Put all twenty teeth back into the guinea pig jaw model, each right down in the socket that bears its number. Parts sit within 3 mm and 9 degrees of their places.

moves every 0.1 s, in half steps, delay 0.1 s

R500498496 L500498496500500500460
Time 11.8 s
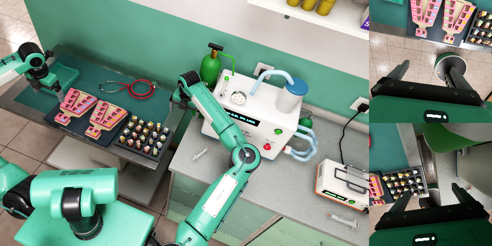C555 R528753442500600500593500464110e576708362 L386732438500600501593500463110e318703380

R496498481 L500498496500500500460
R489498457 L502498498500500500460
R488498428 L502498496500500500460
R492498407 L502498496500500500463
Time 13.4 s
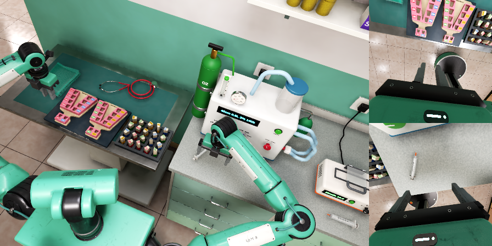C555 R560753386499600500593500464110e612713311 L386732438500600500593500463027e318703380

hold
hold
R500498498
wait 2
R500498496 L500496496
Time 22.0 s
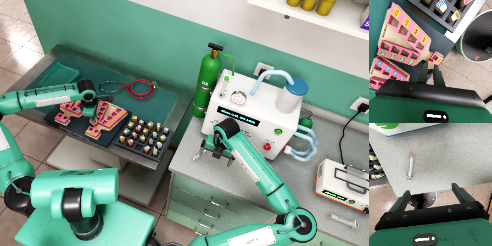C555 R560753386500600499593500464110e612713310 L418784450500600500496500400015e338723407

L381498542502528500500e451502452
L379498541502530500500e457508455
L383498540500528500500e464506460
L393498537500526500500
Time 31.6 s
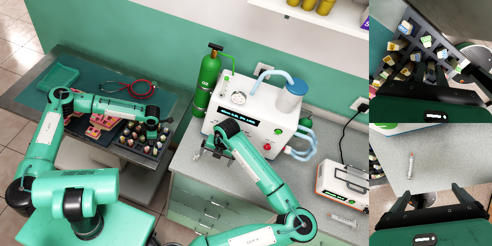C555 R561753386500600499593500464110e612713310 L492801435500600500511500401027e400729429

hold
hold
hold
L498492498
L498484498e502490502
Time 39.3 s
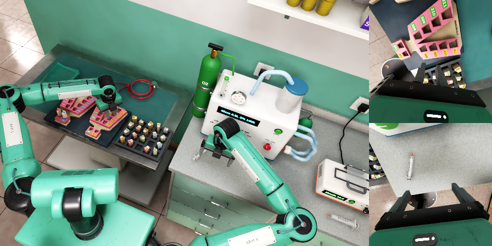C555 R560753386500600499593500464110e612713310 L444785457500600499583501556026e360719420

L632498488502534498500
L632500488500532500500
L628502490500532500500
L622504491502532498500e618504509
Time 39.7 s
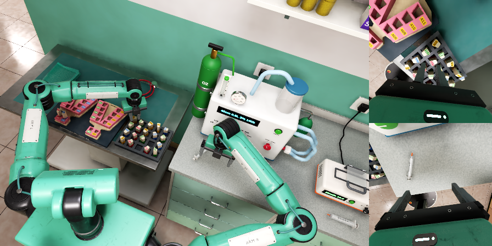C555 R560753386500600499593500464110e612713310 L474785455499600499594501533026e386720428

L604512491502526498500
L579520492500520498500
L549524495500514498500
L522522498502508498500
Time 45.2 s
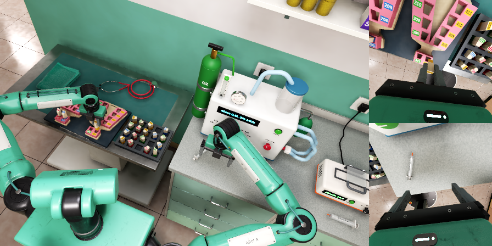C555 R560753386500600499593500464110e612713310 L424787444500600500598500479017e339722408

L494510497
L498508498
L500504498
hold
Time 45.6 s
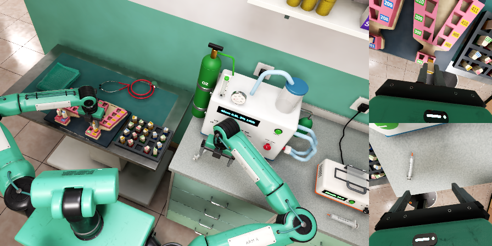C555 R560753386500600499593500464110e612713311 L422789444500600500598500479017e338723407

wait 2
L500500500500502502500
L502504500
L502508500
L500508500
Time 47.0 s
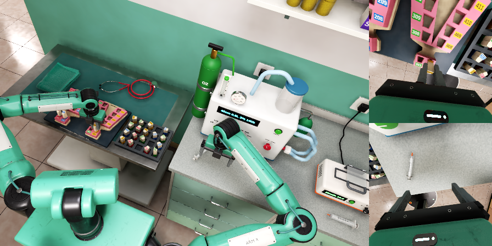C555 R560753386500600499593500464110e612713311 L423794445499600500598501478017e339725408

L498512498
L500512498
L500512498
hold
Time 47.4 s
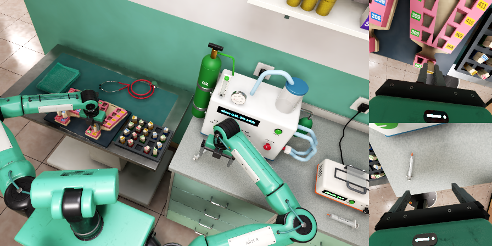C555 R560753386500600499593500464110e612713311 L423795445500600500598500478017e339726408

L500512498500502502500
hold
L498512498500500500500
L498512498500500500510
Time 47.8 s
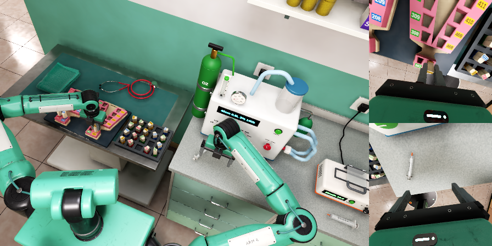C555 R560753386500600499593500464110e612713311 L423795445499600500597501478017e339726408

L498510498500500500500
L500506498
L500492498
L500486498
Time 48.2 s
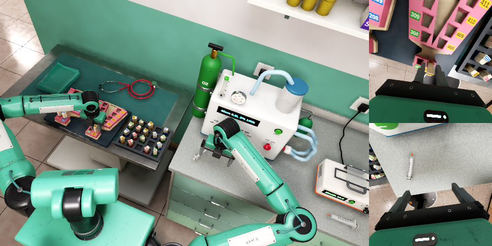C555 R560753386500600499593500464110e612713311 L423797445499600500597501478027e339726408

L500480498
L500468498
L500454500
L504454496e506478503
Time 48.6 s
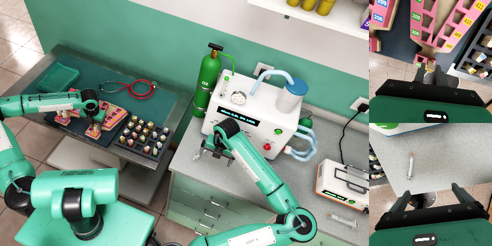C555 R560753386500600499593500464110e612713310 L423793445499600500597501478027e339725408

L517472492
L538488486
L563496477
L588498469
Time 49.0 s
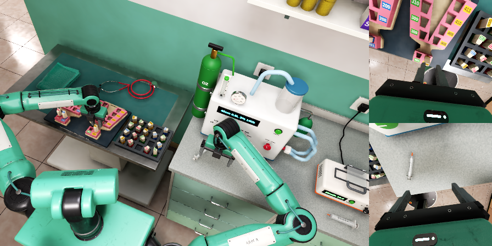C555 R560753386500600499593500464110e612713310 L427786443499600500597501478027e341722410

L609498461
L619498458e603494553
L621500457e610490548
L623498457500502498500e616490541
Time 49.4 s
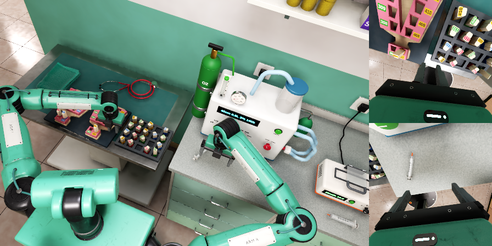C555 R560753386500600499593500464110e612713311 L453786435499600500597501478027e366720423

L623498457
L621498457
L617500458
L605506463e605506511
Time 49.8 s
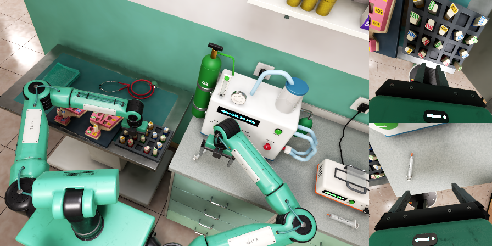C555 R560753386500600499593500464110e612714311 L477786427499600500597501477027e385720428

L584514471e588504503
L557520478
L530520487
L513512495
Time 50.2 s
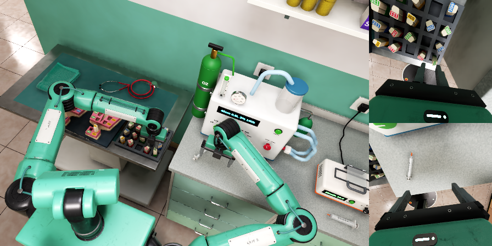C555 R561753386500600499593500464110e612713310 L497790420499600500597501477027e406722429

L500510498
hold
L498502500
hold
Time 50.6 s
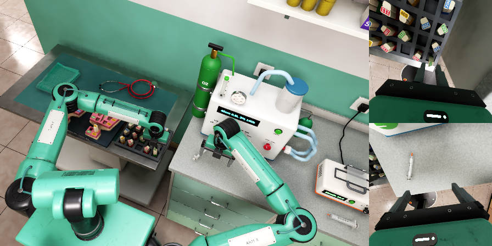C555 R561753386500600499593500464110e612713310 L498792419499600500597501477027e407722429

hold
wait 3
L494498499
hold
hold
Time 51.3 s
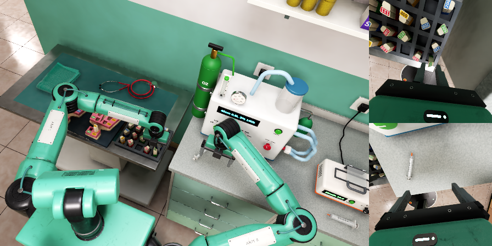C555 R561753386500600499593500464110e612713310 L497792420499600500597501477027e406723429

hold
L498502500500498498500
L500508500
L498518500
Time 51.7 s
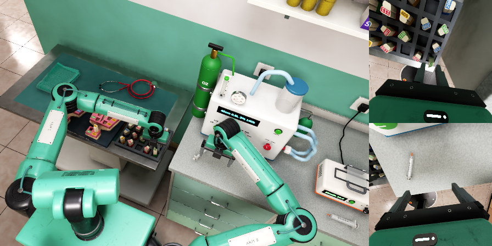C555 R561753386500600499593500464110e612713310 L497792420500600500597500478027e406723429

L498526500500498500500
L498530500
L498528498
L498518498
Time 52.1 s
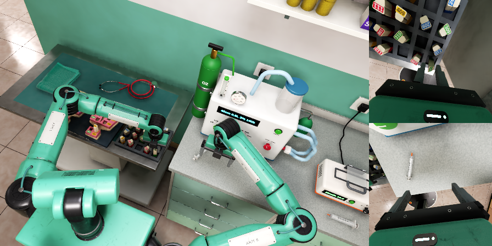C555 R561753386500600499593500464110e612713310 L498799420500600500598500479027e407727429

L498508498
L498502500
hold
hold
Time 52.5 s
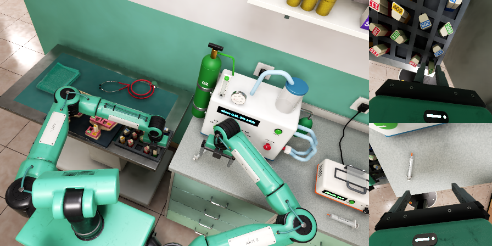C555 R561753386500600499593500464110e612713310 L498801420500600500598500478027e407728429

hold
L498498498500500500485
hold
hold
hold
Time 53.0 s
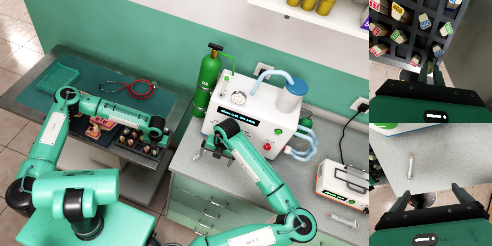C555 R561753386500600499593500464110e612713310 L498801420500600500598500479015e407728429

L496494500
L498488500500500498496
L494466501500502498500
L488438503500506500500e490464499
L471418507500516500500
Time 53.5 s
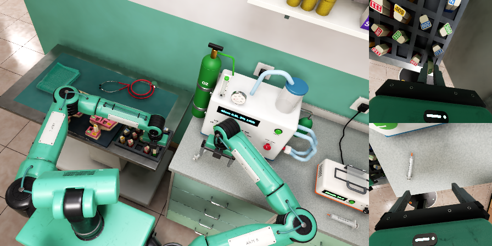C555 R561753386500600499593500464110e612713310 L497797420501600500598499478015e406726429

L448408515500530500500
L423422524498546500500
L400448534498560500500e400484491
L385472538500570500500e393492485
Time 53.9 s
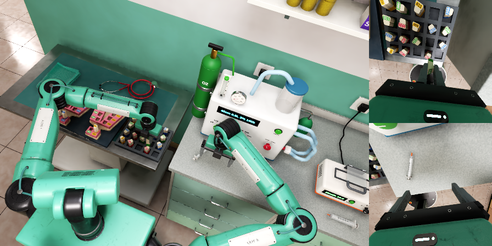C555 R561753386500600499593500464110e612713310 L487779423501600500590499457015e394717429

L379488537500572500500e388506478
L377498537500574502500e387512470
L377500541500576500500e389510462
L379498539500576500500
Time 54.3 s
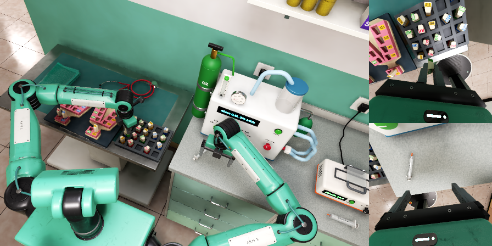C555 R560753386500600499593500464110e612713310 L461776432501600500555499416015e368717423

L377498539502576500500
L379500537502574500500
L386498536500570500500e423508450
L402500532500562500500
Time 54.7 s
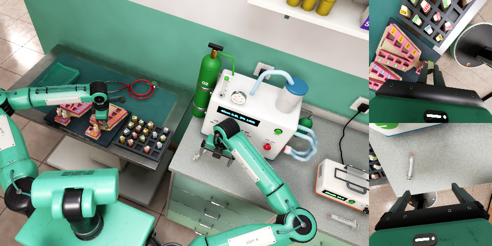C555 R560753386500600499593500464110e612713310 L431776442501600500494500400015e341721409

L423506524502550500500
L446516516502534502500
L471528509500518502500
L490536503500508500500
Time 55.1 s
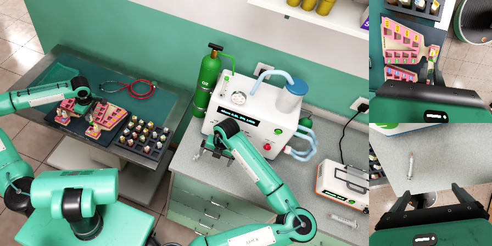C555 R560753386500600499593500464110e612713310 L416778447500600500464500407015e334723404

L496538500
L500532496
L500526496
L500518498
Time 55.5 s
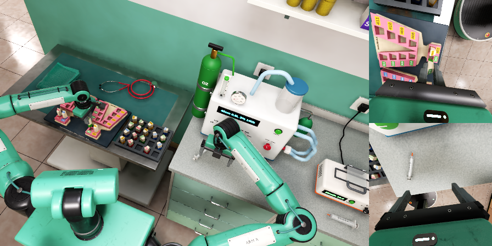C555 R560753386500600499593500464110e612713311 L415787447500600500460500408015e333726403

L500510498
L500504498
hold
hold
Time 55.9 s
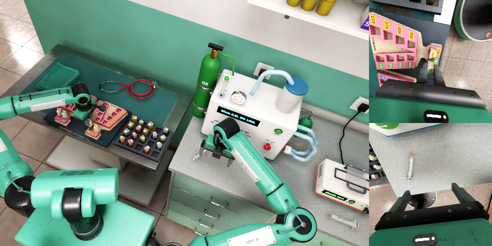C555 R560753386500600499593500464110e612713311 L415789447500600500460500408015e333727403

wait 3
L502496496
hold
L502498498
hold
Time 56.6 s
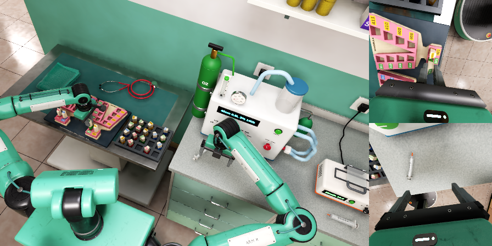C555 R560753386500600499593500464110e612713310 L415789447500600500460500408015e333727404

hold
hold
L500502496502500502500
L498506496
L498508498502500502500
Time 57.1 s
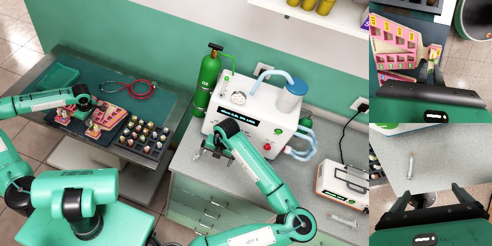C555 R560753386500600499593500464110e612713310 L415790447500600500460500408015e334727404

L500510498
L500510498
L500510498
L500512498
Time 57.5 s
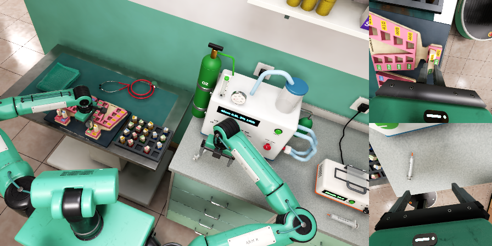C555 R560753386500600499593500464110e612713311 L415792447498600501460500408015e334727404

L500514498e504498502
L500514498
L500514498
L500514498
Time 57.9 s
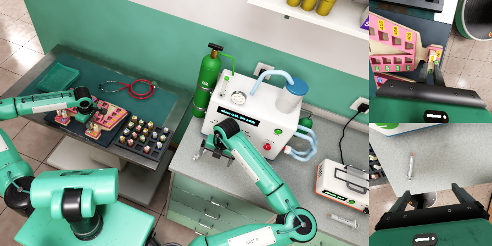C555 R560753386500600499593500464110e612713311 L415794447498600501460500408015e334727404

L500514498
L500512498
hold
hold
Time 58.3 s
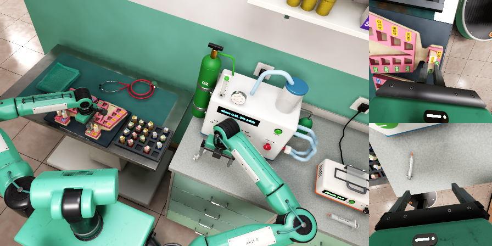C555 R560753386500600499593500464110e612713311 L415795447498600501460500408015e334728404

L500510498500500500515
L500508498
L500502498
L500490498
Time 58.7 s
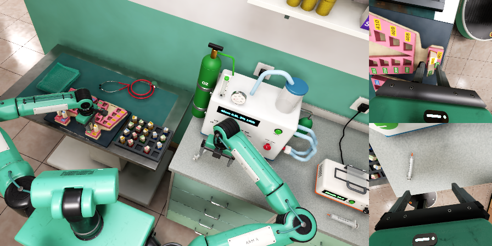C555 R560753386500600499593500464110e612713311 L415797447498600501460500408030e334728405

L500482498
L500476498
L504464498500502500500
L510454497500504500500
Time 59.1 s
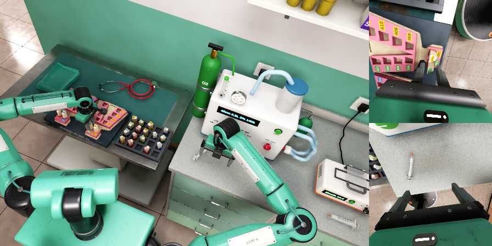C555 R560753386500600499593500464110e612713310 L415793447498600501460500408030e334727404

L529462495500510500500
L553478494500518500500
L581492491498528498500e558490544
L602498489498538498500e579490555
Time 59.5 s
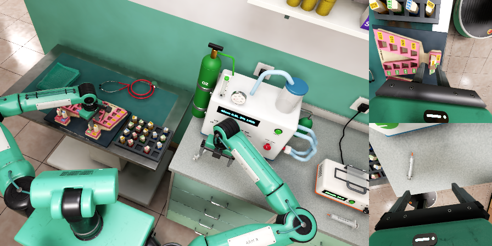C555 R560753386500600499593500464110e612713310 L424786446499600501451500413030e338725408

L616500488500542500500e592494558
L622504487500544500500
L620514485500542498500
L612526486500540498500
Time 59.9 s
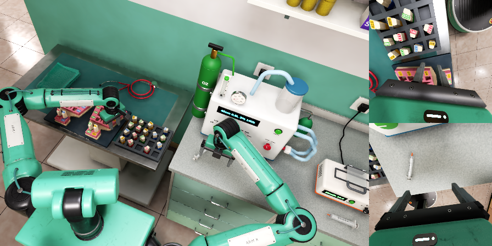C555 R560753386500600499593500464110e612713311 L450787444499600500426499433030e358724420

L592534488500534498500e589518532
L569534491500526498500e568516521
L541530494500516498500e543516513
L519524496e521512506
